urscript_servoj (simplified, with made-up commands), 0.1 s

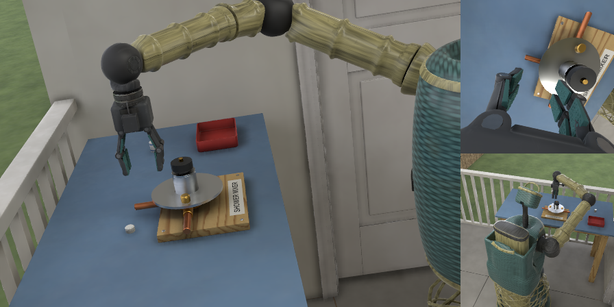R joints 115 14 79 81 114 89 -42, 779 107 155, 1 1 -100, -96 -29 -1, 64. Torso joints 439. Base. Camera 163 1272 702, 30 -87 -39, -95 -27 -15
servoj([2.0031, 0.2440, 1.3786, 1.4094, 1.9928, 1.5540, -0.7406])
rq_move(110)
set_torso([0.439])
set_base([0.000, 0.000, 0.0000])

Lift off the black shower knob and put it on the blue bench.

servoj([2.0418, 0.3308, 1.3888, 1.5449, 2.0162, 1.5616, -0.6918])
set_base([0.000, 0.000, 0.0001])
